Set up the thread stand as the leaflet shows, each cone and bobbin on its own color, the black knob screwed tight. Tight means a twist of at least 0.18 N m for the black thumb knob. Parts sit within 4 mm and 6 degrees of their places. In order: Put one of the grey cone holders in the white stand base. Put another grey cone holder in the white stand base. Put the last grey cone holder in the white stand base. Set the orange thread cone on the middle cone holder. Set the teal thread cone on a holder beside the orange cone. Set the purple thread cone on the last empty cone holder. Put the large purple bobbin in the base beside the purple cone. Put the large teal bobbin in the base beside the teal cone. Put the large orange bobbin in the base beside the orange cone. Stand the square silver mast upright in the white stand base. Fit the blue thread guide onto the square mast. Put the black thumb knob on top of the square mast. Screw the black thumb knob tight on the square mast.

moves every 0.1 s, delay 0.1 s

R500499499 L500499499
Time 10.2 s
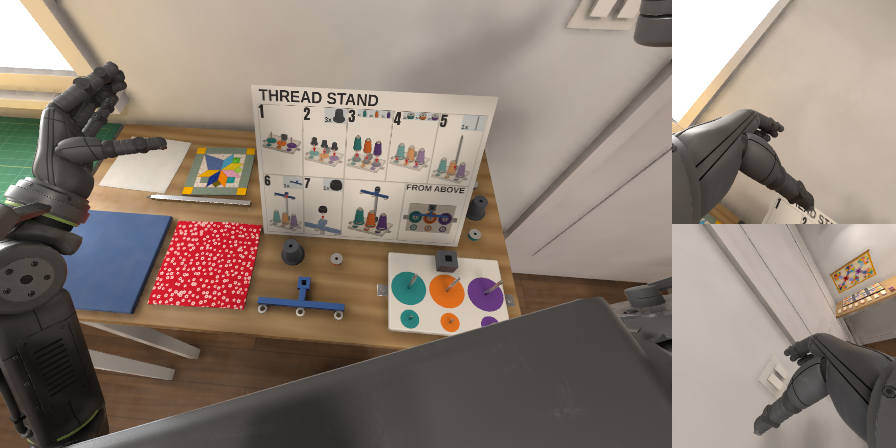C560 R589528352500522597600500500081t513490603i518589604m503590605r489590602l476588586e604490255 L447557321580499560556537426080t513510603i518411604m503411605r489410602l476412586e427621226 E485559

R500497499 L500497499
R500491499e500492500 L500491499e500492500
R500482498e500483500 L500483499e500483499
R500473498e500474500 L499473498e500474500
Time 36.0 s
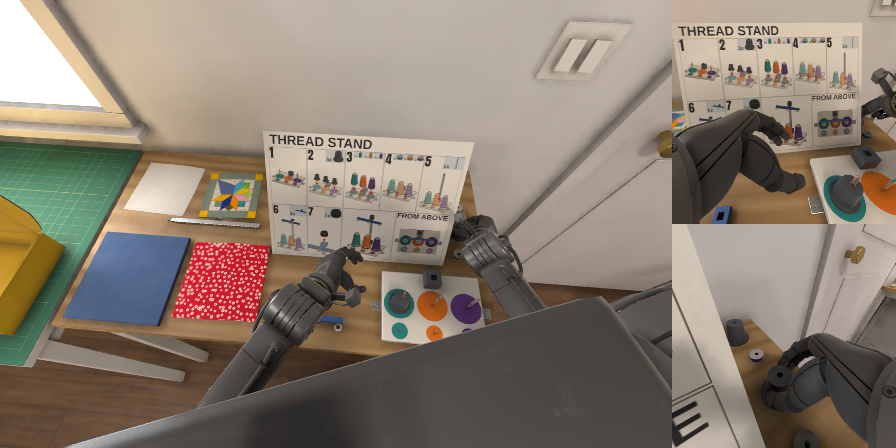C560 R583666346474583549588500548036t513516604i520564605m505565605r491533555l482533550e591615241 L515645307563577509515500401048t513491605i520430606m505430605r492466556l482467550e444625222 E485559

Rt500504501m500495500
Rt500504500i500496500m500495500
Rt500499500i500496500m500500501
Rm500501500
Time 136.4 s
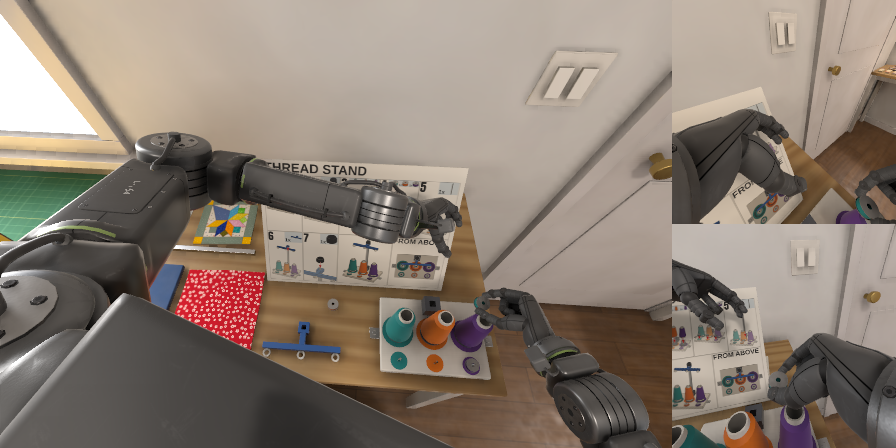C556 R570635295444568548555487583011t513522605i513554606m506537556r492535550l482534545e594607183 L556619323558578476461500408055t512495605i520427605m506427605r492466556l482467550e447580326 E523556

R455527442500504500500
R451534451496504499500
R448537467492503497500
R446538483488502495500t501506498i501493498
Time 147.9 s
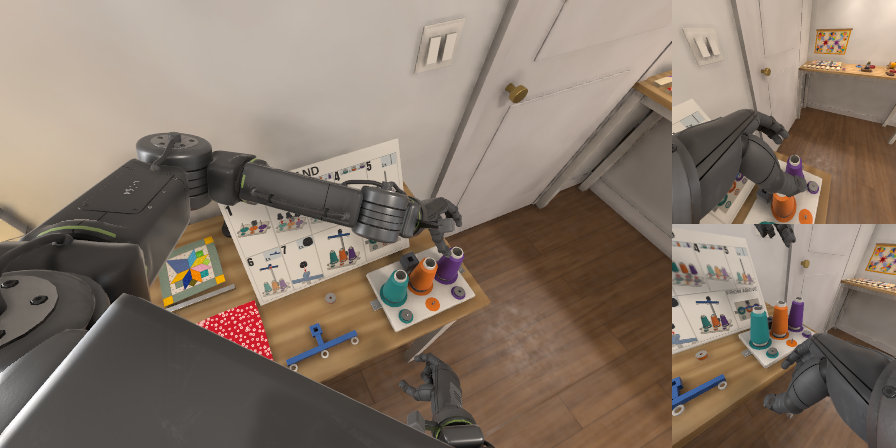C556 R538658274454582534559500581026t513513605i512566605m505537562r492534555l482533550e551609166 L556619323558578476462500408055t512495605i520427605m506427605r492466556l482467550e447580326 E523556

R452521556500485498500e518538568
R451522558500485498500e522534575
R452522558500485498500e517528578
R453522558500485498500e507521578
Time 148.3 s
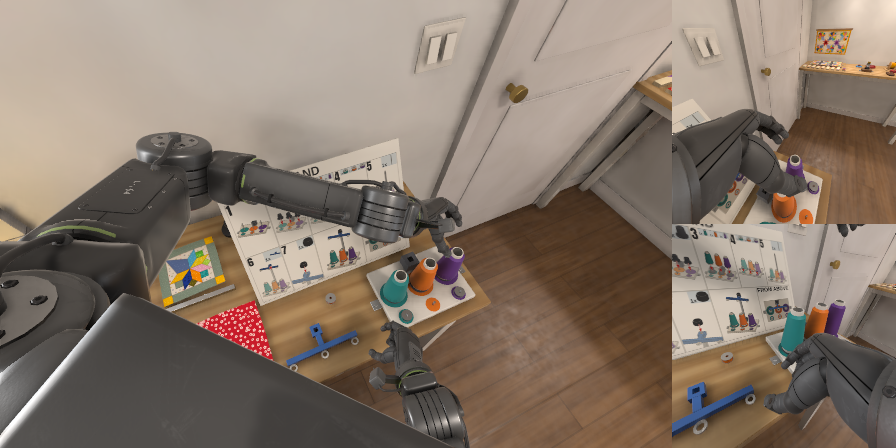C556 R524664290451583527547500588026t513513605i512566605m505537562r492534555l482533550e554620185 L556619323558578476462500408055t512495605i520427605m506427605r492466556l482467550e447580326 E523556

R455521556500485499500e499515576
R463519552501486502500e502509571
R473515545501487504500
R485510533501491504500
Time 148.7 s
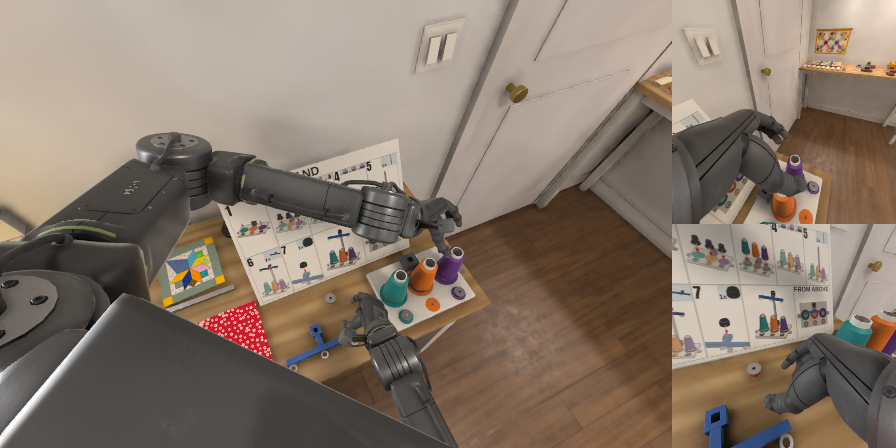C556 R509672309448583518531499595026t513513605i512566605m505537562r492534555l482533550e556626212 L556619323558578476462500408055t512495605i520427605m506427605r492466556l482467550e447580325 E523556

R493506520500494503500
R497503510
R498501504500498502500
R499500501
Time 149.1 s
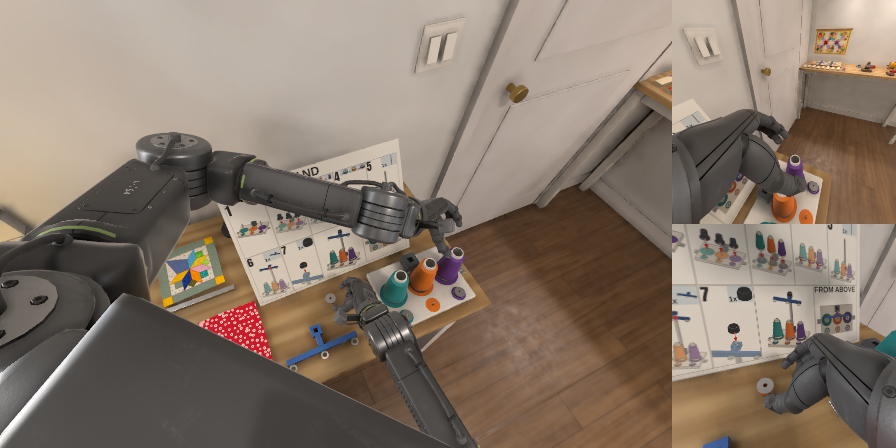C557 R506674315444582515525500597026t513513605i512566605m505537562r492534555l482533550e557626219 L556619322558578476462500408055t512495605i520427605m506427605r492466556l482467550e447580325 E523556

hold
hold
hold
hold
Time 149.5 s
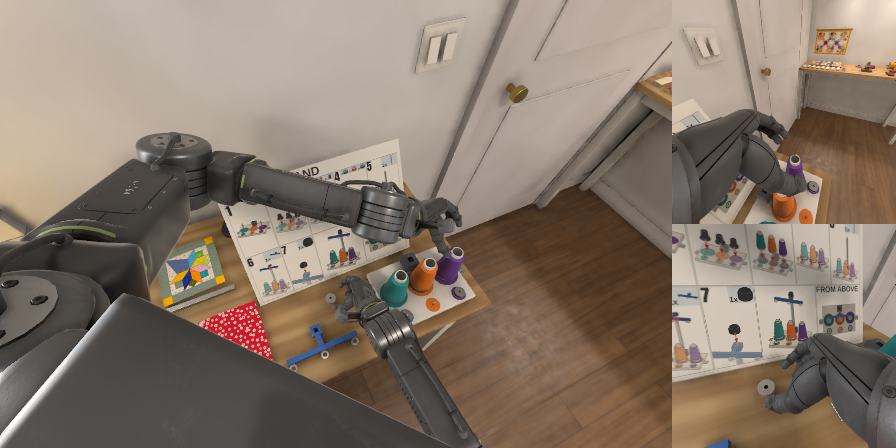C556 R506674316443581514524500597026t513513605i512566605m505537562r492534555l482533550e558626220 L556619323558578476462500408055t512495605i520427605m506427605r492466556l482467550e447580325 E523556

R494510500
R488519502t500503500i500497500
R485524502t500505499i501496499
R487522502t500508499i501493499m501500498r500500498l501500498
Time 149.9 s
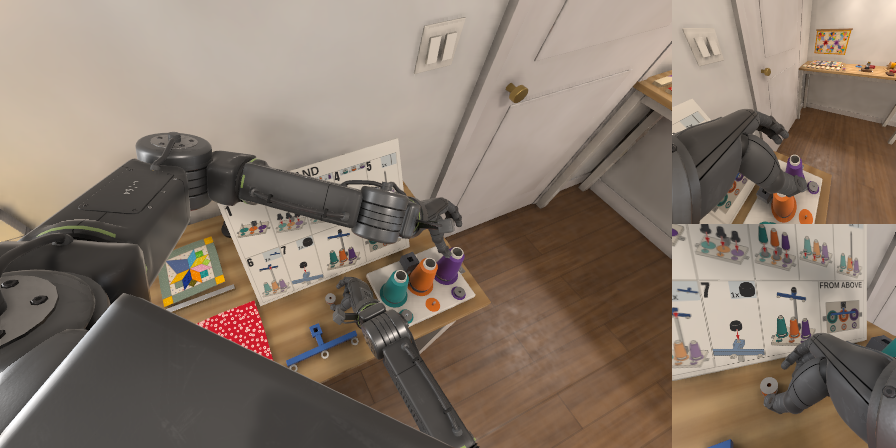C556 R503678316443581514524500597023t513515605i513564605m505537562r492534555l482533550e555626222 L556619323558578476462500408055t512495605i520427605m506427605r492466556l482467550e447580325 E523556

R491514501t500501500i500499500m500500501r499500500l501500500
Rt500504499i500495500m500500499r500500499
Rt499497500i499502500m500500501r500500501l500500501
Rt500502500i500499500m500500501l500500501
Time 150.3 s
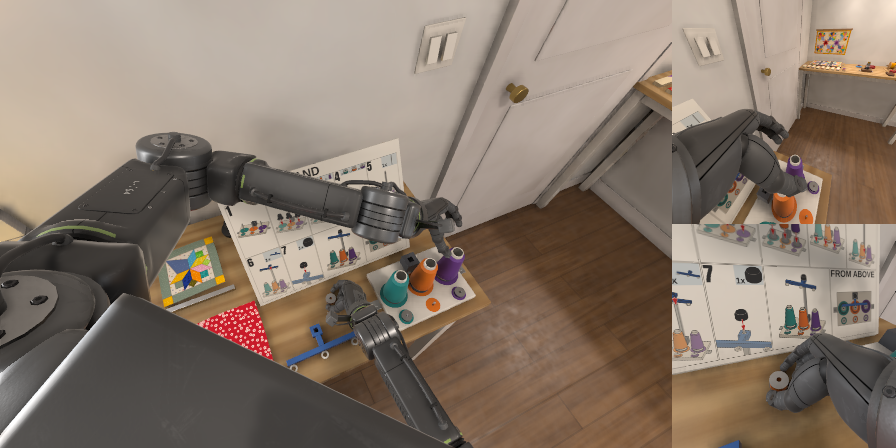C556 R501682317443581514524500597018t513518604i513561605m505537561r492534555l482533550e553626223 L556619323558578476461500408055t512495605i520427605m506427605r492466556l482467550e447580325 E523556

Rt500503500i500497500
Ri500497500
Rt500504500i500496500
R500500499t499504500i499496500
hold
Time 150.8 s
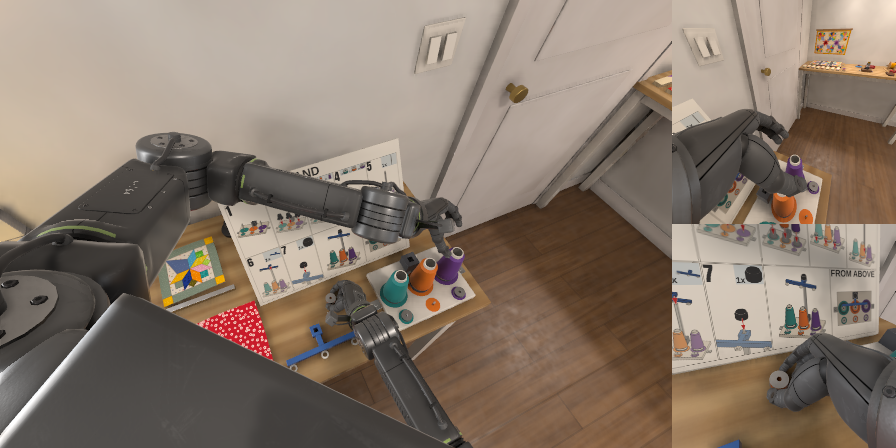C556 R501682317443581514524500597014t514521604i513558605m505536562r492534555l482533550e553626223 L556619323558578476462500408055t512495605i520427605m506427605r492466556l482467550e447580325 E523556

Rt499499500i499500500
Rt500504499i501496499m500500499l500500499
Rt500506499i501494499m500500497r500500498l500500498
Rt500507499i501493499
Rm500500497r500500497l501500498
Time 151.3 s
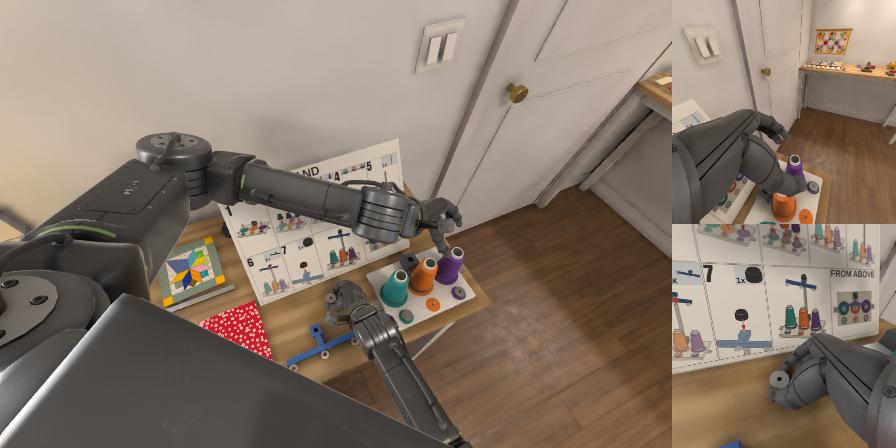C556 R501682317443581514524500597012t514522604i513557605m505536561r492534554l482533549e553626223 L556619323558578476462500408055t512495605i520427605m506427605r492466556l482467550e447580325 E523556

Rt500507499m500500497l501500498
Ri501493498r500500498
Rm500500497r500500498l500500498
hold
R500499499
R500491499
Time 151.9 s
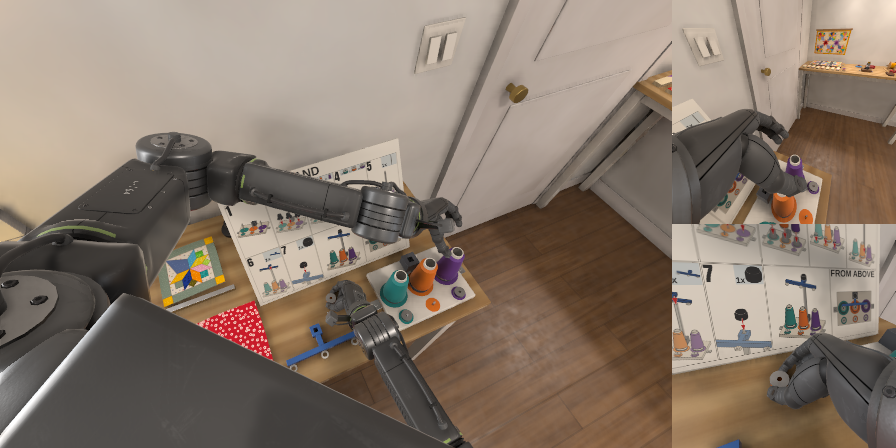C556 R501682317443581514524500597011t514523605i513556605m505537556r492533551l482533546e553626223 L556619323558578476462500408055t512495605i520427605m506427605r492466556l482467550e447580325 E523556

R501481498500501500500t499506498i500495499m500501499r500501499l500501499
R504471495501503500500t499505499i500496500m500501500
R510465489501506500500m500500501l500501500
R521464477501511502500r499501500
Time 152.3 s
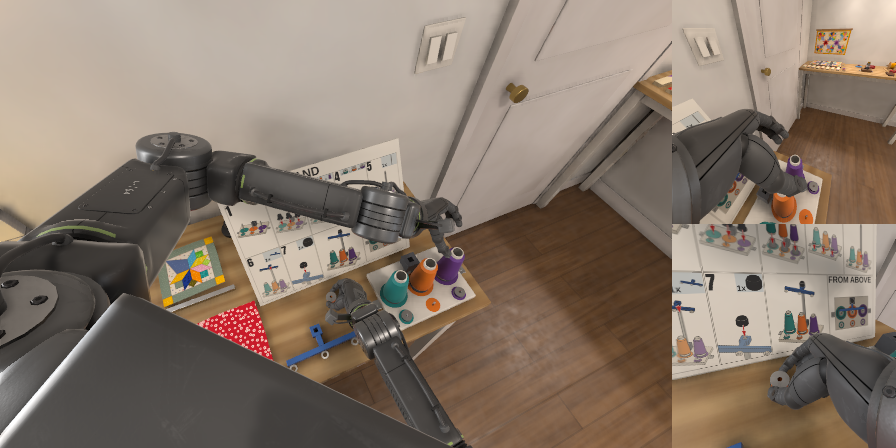C557 R501678316443581515525500597012t513523604i513557605m505537555r492534550l482534545e553626221 L556619322558578476461500408055t512495605i520427605m506427605r492466556l482467550e447580325 E523556

R534465465502516503500t501504499i501495499
R545470458502520504500e501494434
R554475456503523504500e501490433
R562483463502524503500t500506498i500494498e511489444
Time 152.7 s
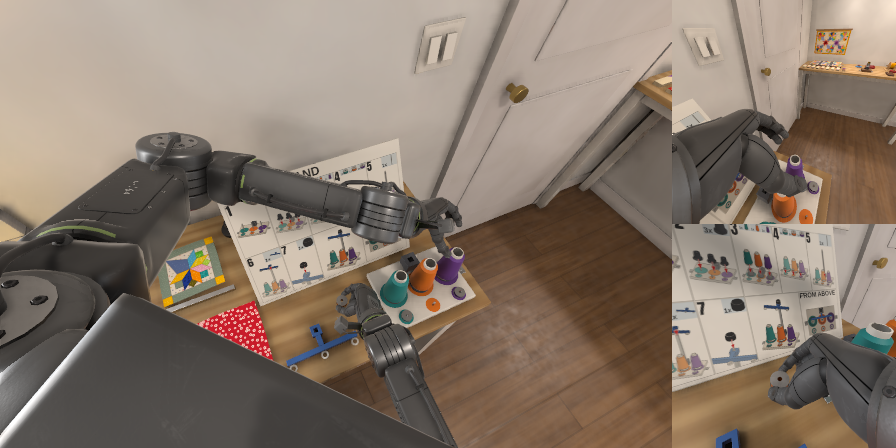C556 R511666307444579525541500591012t513523605i513557606m505537556r491535550l482534545e553625202 L556619323558578476461500408055t512495605i520427605m506427605r492466556l482467550e447580325 E523556

R568490472502524502500t500508498i500492498e520489458
R571497486500524501500m500500499l500500499e520492474
R572501498500524500500r500501499e513496488
R571504511498524499500e511501504
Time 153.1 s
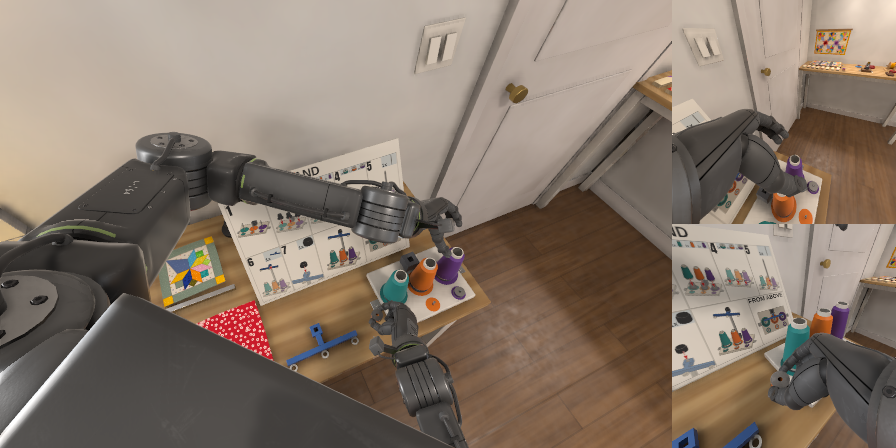C556 R529663300449577538559500581011t513523604i512556605m505537556r491535550l482534545e557623192 L556619323558578476461500408055t512495605i520427605m506427605r492466556l482467550e447580326 E523556

R569506521498524498500m500501499e510505518
R563509527497522497500e510507528
R556512528497520497500e512507533
R542516523497516498500e508505530
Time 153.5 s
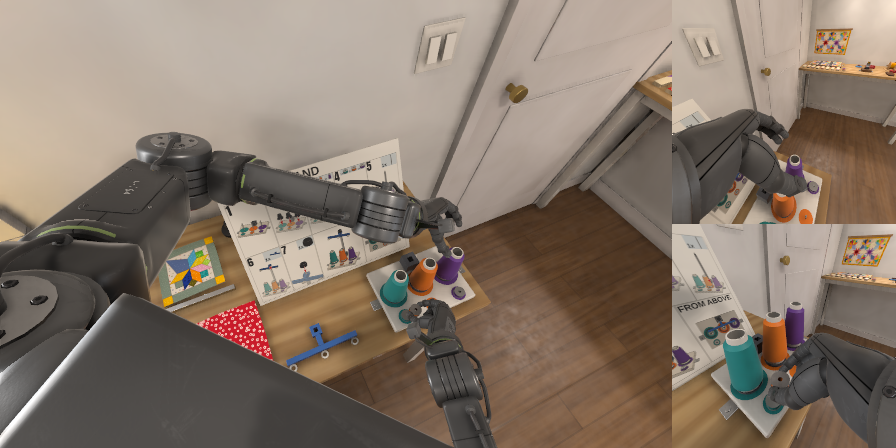C556 R552665306462579548578500562011t513523604i512556605m505537555r491536549l482534545e561624197 L556619323558578476462500408055t512495605i520427605m506427605r492466556l482467550e447580325 E523556

R530518517498513498500e508504524
R517515510e507502517
R509510504e508501511
R504505501500502499500t501505499i501495499m500500501e506500506
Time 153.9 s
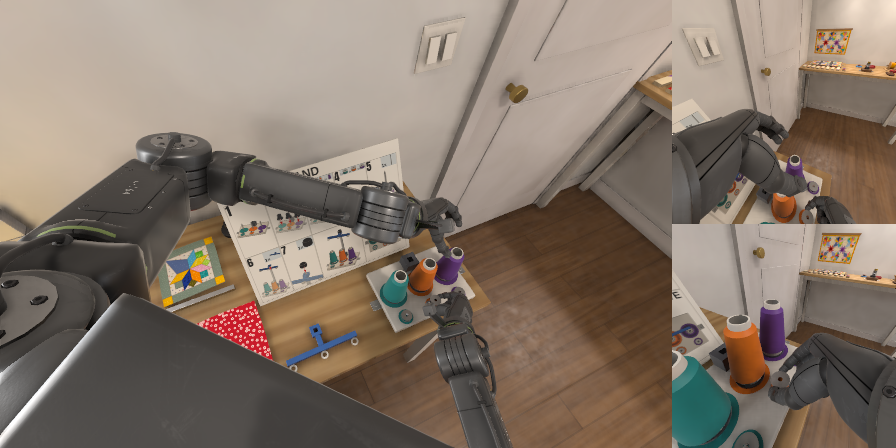C556 R561670312469581550585500552011t513523604i512556605m505538555r491536549l482534545e563625202 L556619323558578476462500408055t512495605i520427605m506427605r492466556l482467550e447580325 E523556

R502503500r500499501l501500501e504500504
R501501500500501500500m500499502
hold
hold
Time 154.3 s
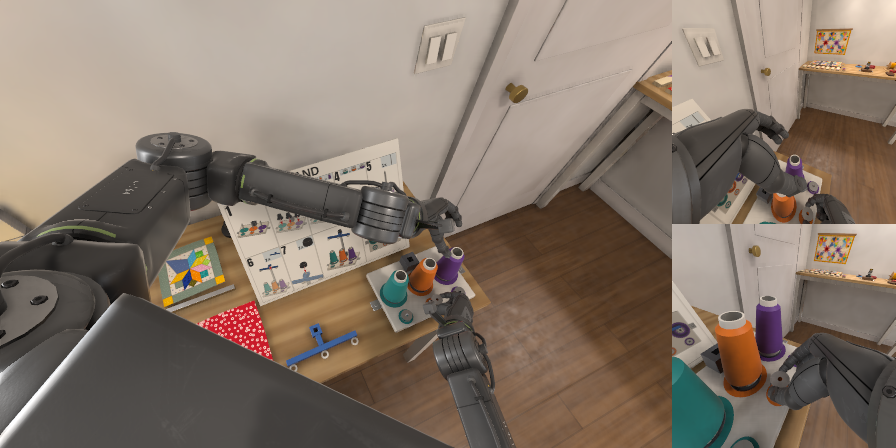C556 R562672312471581551586500550011t513523604i513556605m505537556r491535550l482534545e565625204 L556619323558578476462500408055t512495605i520427605m506427605r492466556l482467550e447580325 E523556

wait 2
R499501499
R499503499501500500500
R498505499
R499505499
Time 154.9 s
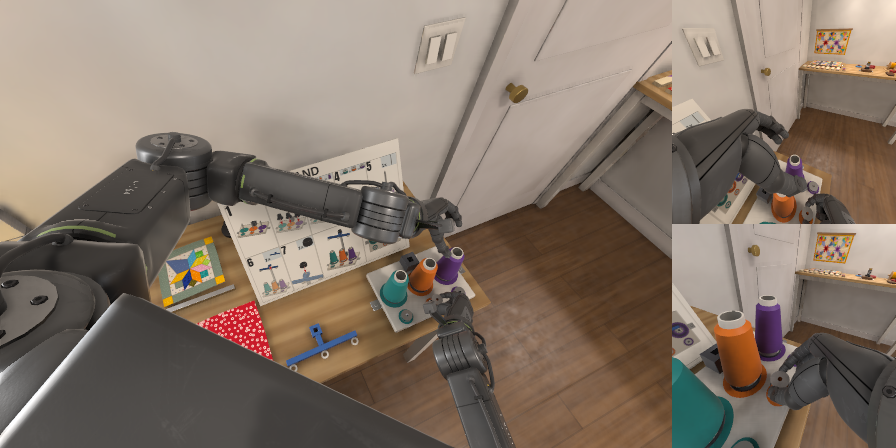C556 R562672312471581551587500550011t513523604i513556606m505536557r491535550l482534545e565625204 L556619323558578476462500408055t512495605i520427605m506427605r492466556l482467550e447580325 E523556

R499506500
R499506500
R500507500
R500506499
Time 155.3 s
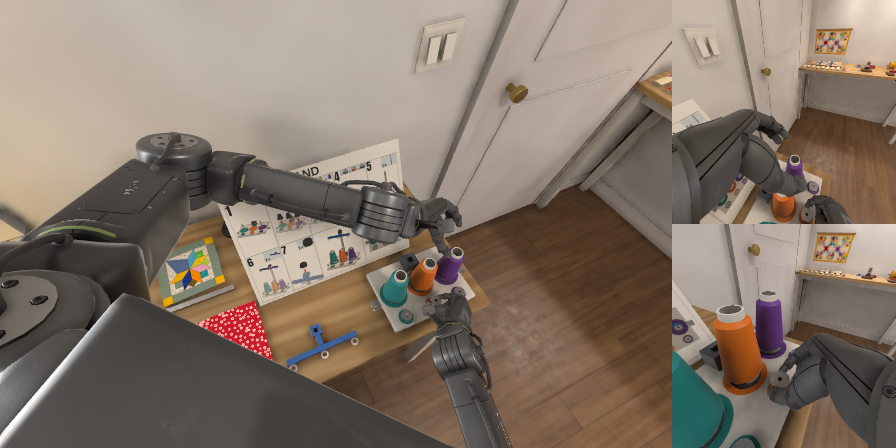C556 R562674312471581551587500550011t513523604i513556606m505536557r491535550l482534545e564625204 L556619323558578476461500408055t512495605i520427605m506427605r492466556l482467550e447580325 E523556

R500506499
R500506499
R500507499
R500507499e505500503
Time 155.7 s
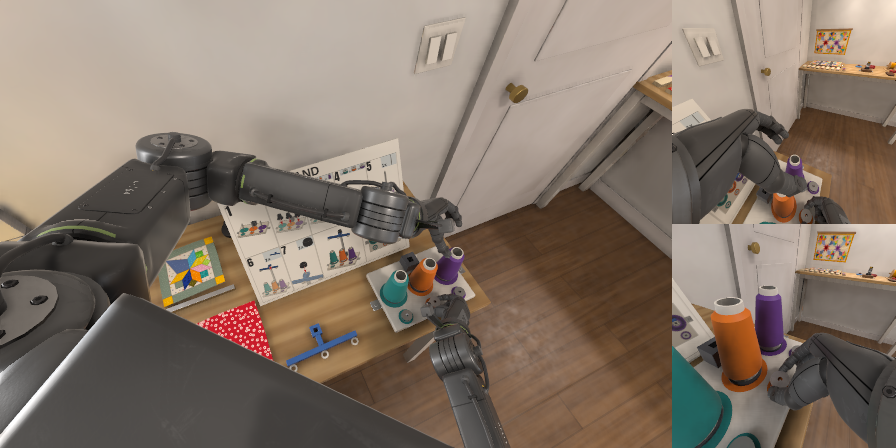C556 R562676312471580552587500550011t513523604i513556605m505536557r491535550l482534545e563625204 L556619323558578476461500408055t512495605i520427605m506427605r492466556l482467550e447580325 E523556

R500505499e507500503
hold
hold
hold
